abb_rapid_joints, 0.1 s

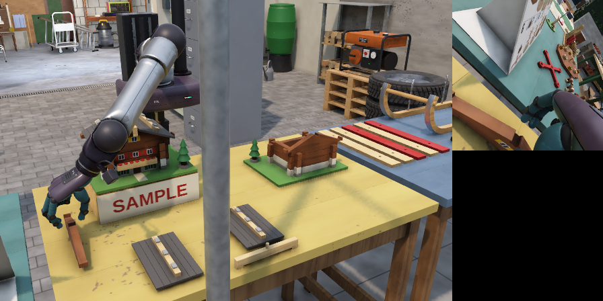R joints 11 75 -39 58 -1 47 65, 561 -410 79, -22 0 -98, -1 -100 0, 37, tips 14 21 124, 24 73 125, 6 73 125, -10 40 66, -21 39 60. Torso joints 792. Base. Camera 1502 -489 616, -81 44 -38, 48 88 0
MoveAbsJ [11.2,74.9,-39.3,57.8,-1.5,47.1,65.4], vmax, fine, tool0;
g_MoveTo 37.1;
Set_thumb [14.5,20.6,124.1];
Set_index [23.6,72.8,125.1];
Set_middle [6.1,72.7,125.1];
Set_ring [-9.7,40.3,65.8];
Set_little [-21.2,39.0,59.6];
Set_torso [791.9];
Set_base [0.0,0.0,0.0];

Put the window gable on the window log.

MoveAbsJ [10.9,74.9,-39.3,58.2,-1.5,47.0,65.5], vmax, fine, tool0;
g_MoveTo 37.3;
Set_thumb [14.6,20.4,124.1];
Set_index [23.6,73.2,125.1];
Set_middle [6.0,72.8,125.1];
Set_ring [-9.8,40.8,65.7];
Set_little [-20.9,38.9,59.7];
Set_base [0.0,0.1,0.0];
